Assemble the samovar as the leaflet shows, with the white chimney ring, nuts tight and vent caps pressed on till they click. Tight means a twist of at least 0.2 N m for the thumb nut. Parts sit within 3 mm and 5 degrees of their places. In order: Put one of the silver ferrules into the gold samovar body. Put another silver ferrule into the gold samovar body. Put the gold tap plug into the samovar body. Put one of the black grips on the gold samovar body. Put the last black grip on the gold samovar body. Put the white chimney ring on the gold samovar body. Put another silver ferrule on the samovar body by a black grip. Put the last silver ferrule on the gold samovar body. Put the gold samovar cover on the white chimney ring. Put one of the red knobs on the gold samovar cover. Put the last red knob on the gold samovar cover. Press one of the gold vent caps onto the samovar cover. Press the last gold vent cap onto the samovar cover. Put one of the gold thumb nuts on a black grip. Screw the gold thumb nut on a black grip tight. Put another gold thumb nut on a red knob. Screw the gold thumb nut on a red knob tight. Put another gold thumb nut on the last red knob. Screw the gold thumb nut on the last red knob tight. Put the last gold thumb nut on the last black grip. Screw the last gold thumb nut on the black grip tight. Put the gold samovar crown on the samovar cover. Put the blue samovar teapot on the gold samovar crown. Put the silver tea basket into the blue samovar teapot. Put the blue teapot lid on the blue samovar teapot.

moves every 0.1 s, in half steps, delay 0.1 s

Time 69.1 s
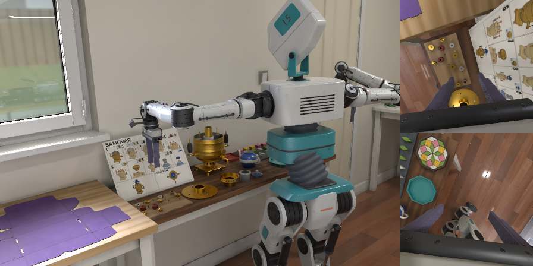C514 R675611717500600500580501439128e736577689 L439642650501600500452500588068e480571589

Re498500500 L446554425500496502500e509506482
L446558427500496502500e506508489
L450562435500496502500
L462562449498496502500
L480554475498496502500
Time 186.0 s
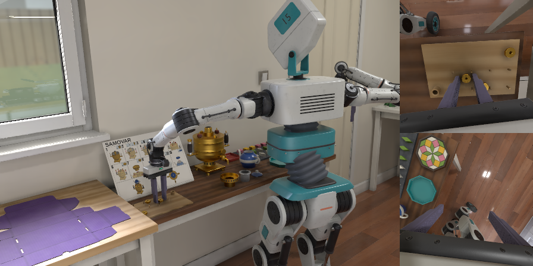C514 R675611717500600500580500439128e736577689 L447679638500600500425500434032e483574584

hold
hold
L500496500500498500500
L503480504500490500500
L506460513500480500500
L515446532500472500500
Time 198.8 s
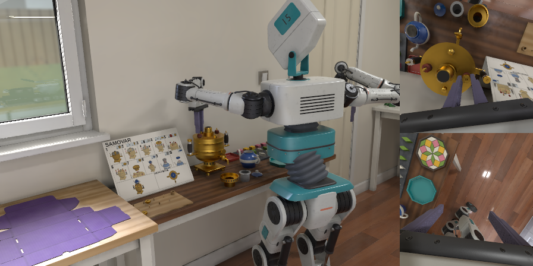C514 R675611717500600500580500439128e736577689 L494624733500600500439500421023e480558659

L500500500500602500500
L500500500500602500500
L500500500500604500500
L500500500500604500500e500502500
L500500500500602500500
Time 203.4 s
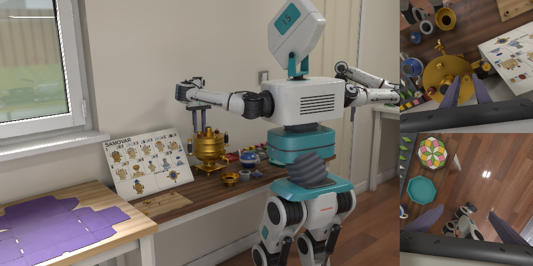C514 R675611717500600500580500439128e736577689 L494625733500600500416500446034e481559659

L500500500500398500500
L500500500502398500500
L500500500502398500500
L500500500500398498500e500496498
L502500500500398498500
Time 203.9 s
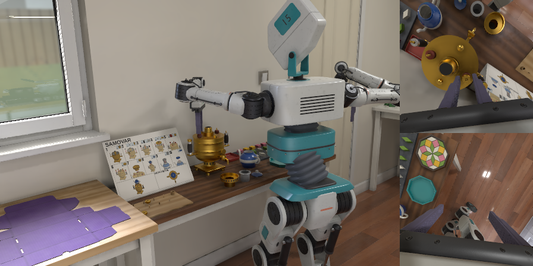C514 R675611717500600500580500439128e736577689 L494625733500600500499500400034e481557659

L500500500500398500500
L500500500500398500500e502490500
L500500500500406500500
L500498500500442500500
L500500500500480500500
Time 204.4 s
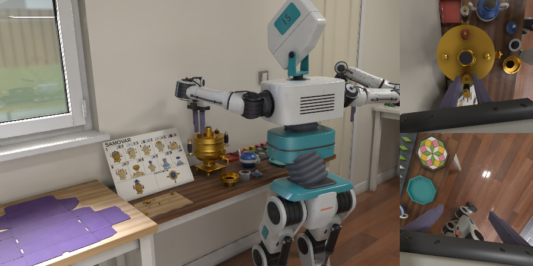C514 R675611717500600500580500439128e736577689 L494625733500600500575500434034e481556659

hold
hold
L500500500500500500466
hold
hold
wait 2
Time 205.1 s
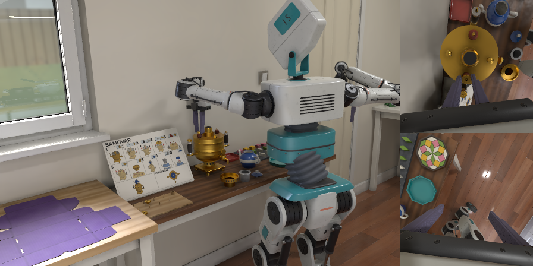C514 R675611717500600500580500439128e736577689 L494625733500600500581500441024e481556659

hold
L500500500500508500500
L500500500500544500500
L500500500500582500500
L500500500500600500500e500502500
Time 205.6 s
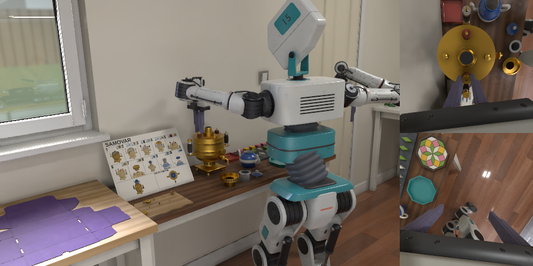C514 R675611717500600500580500439128e736577689 L494625733500600500565500424023e481556659

L500500500500602500500
L500500500500602500500
L500500500500602500500e500502500
L500502500500602500500
L500502500500602500500
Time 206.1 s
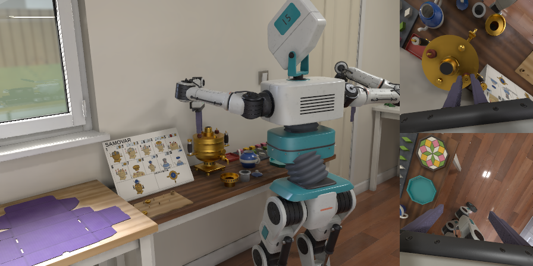C514 R675611717500600500580500439128e736577689 L494625733500600500464500407023e481557659

L500502500500602500500
L500502500500602500500e500498500
L500502500500602500500
L500502500500602500500
L500502500500602500500
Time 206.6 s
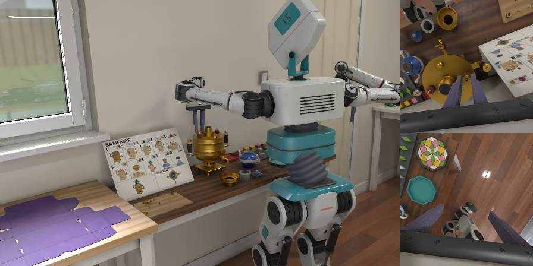C514 R675611717500600500580500439128e736577689 L494625733500600500405500469023e481558659

L500502500500602500500
L500502500500602500500e500500500
L500502500500602500500
L500502500500602500500
L500502500500602500500
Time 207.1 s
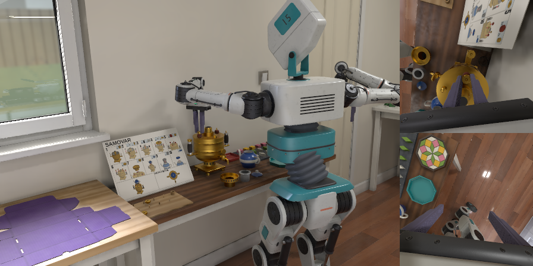C514 R675611717500600500580500439128e736577689 L494625733500600500421500562023e480560659

L500502500500602500500e500500502
L500502500500602500500
L500502500500602500500
L500502500500602500500e500502502
L500502500500602500500
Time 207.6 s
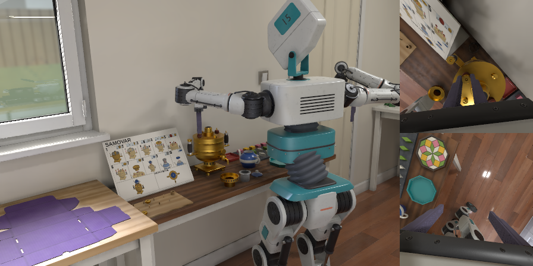C514 R675611717500600500580500439128e736577689 L494625733500600500508500600023e480561659

L500502500500602500500
L500502500500602500500e500500500
L500502500500602500500
L500502500500602500500
L500502500500594500500
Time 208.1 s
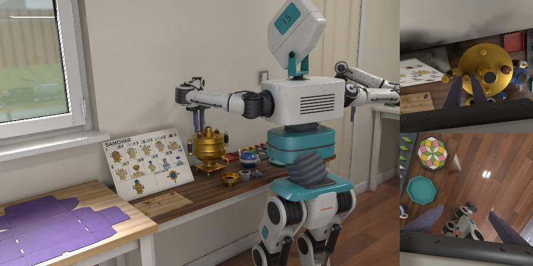C514 R675611717500600500580500439128e736577689 L494625733500600500587500549023e480561659

L500502500500558500500
L500502500500520500500
hold
hold
L500502500500498500511
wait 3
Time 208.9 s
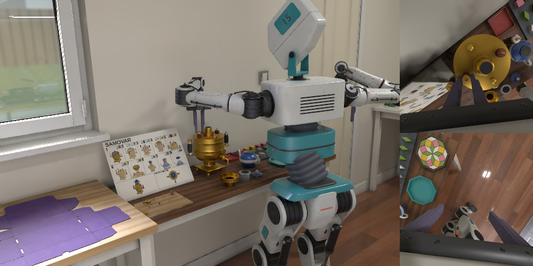C514 R675611717500600500580500439128e736577689 L494625733500600500599500515023e480562659

hold
hold
L500498500500476500500e500494498
L500498500500436500500
L500500500500408500500
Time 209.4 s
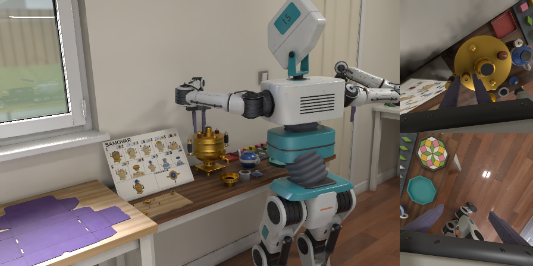C514 R675611717500600500580500439128e736577689 L494625733500600500595500530034e480562659

L500502500500398500500e500496498
L500500500500398500500
L500498500500398500500
L500500500500398500500e502492502
L500500500500398500500
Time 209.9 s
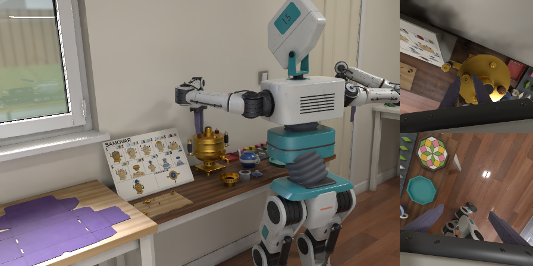C514 R675611717500600500580500439128e736577689 L494625733500600500530500596034e480562659

L500498502500398500500
L500500500500398500500
L500502500500398500500e500494500
L500500500500398500500
L500498500500398500500
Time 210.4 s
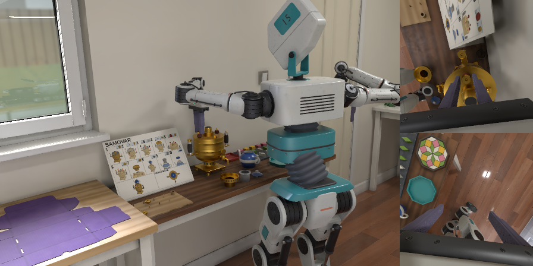C514 R675611717500600500580500439128e736577689 L494625733500600501430500571034e480560659

L500500500500398500500
L500500500500398500500e503490504
L500500500500398500500
L500500500500398498500
L500502498500398498500
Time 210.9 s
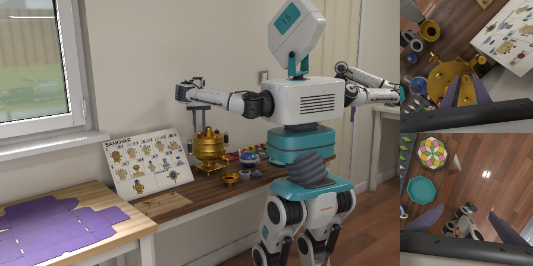C514 R675611717500600500580500439128e736577689 L494625733499600500400500491034e480559659

L500500498500398500500e500496500
L500500500500398500500
L500500502500400500500e502492502
L500500500500400500500
L500498500500398500500
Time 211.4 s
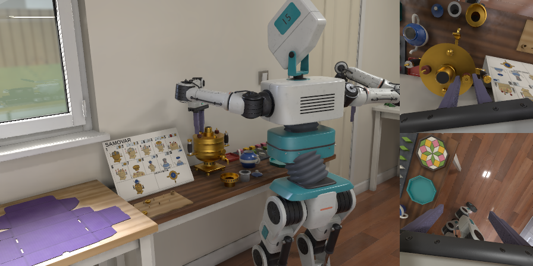C514 R675611717500600500580500439128e736577689 L494625733500600500452500412034e481558659

L500500500500398500500e502492502
L500502500500398500500
L502500500502398500500
L500500500502398500500
L500500500500398500500e502492500
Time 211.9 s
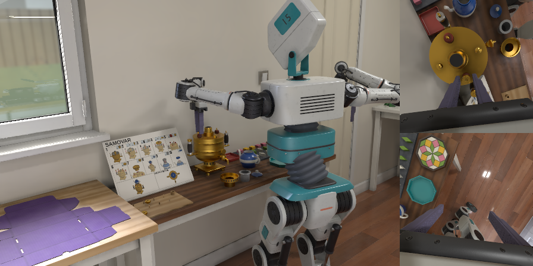C514 R675611717500600500580500439128e736577689 L494625733500600500547500411034e481557659

L500500500500422500500
L500498502500464500500
hold
hold
L500500500500500500466
hold
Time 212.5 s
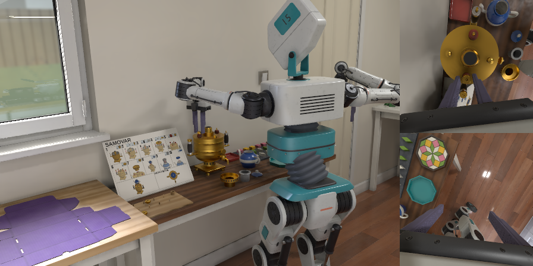C514 R675611717500600500580500439128e736577689 L494625733500600500581500441034e481556659

hold
hold
hold
hold
L500500500500508500500
L500500500500544500500
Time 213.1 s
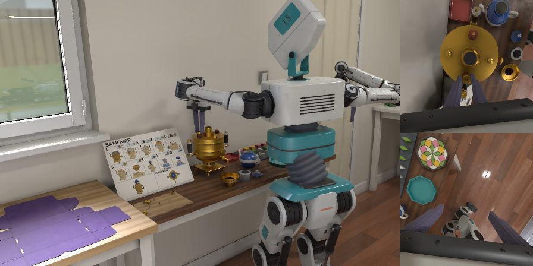C514 R675611717500600500580500439128e736577689 L494625733500600500580500441023e481556659

L500500500500582500500
L500500500500598500500e497504496
L500500500500602500500
L500502500500602500500
L500502500500602500500e500502500
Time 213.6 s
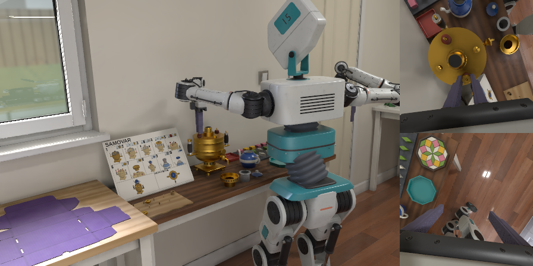C514 R675611717500600500580500439128e736577689 L494625733500600500522500402023e481557659

L500502500500602500500
L500502500500602500500
L500502500500602500500e500500502
L500502500500602500500
L500502502500602500500
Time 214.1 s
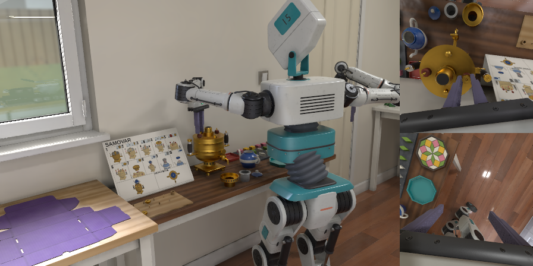C514 R675611717500600500580501439128e736577689 L494625733500600500424500435023e480558659

L500502502500602500500
L500502502500602500500e500502502
L500502502500602500500
L500502502500602500500
L500502502500602500500
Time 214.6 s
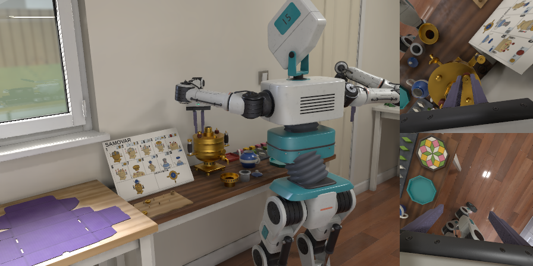C514 R675611717500600500580501439128e736577689 L494625733500600500404500526023e480560659

L500502502500602500500e500502500
L500502502500602500500
L500502502500602500500
L502502502500602500500e500502500
L502502500500602500500
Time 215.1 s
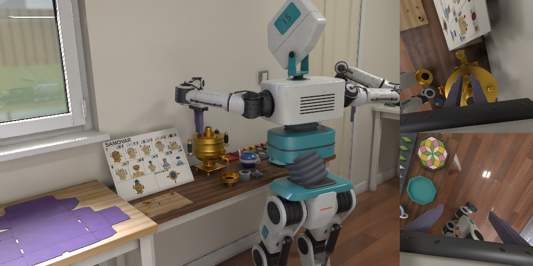C514 R675611717500600500580500439128e736577689 L494625733500600500459500591023e480561659

L502502500500602500500
L502502500500602500500e500500498
L502502500500602500500
L502502500500602500500
L502502500500602500500
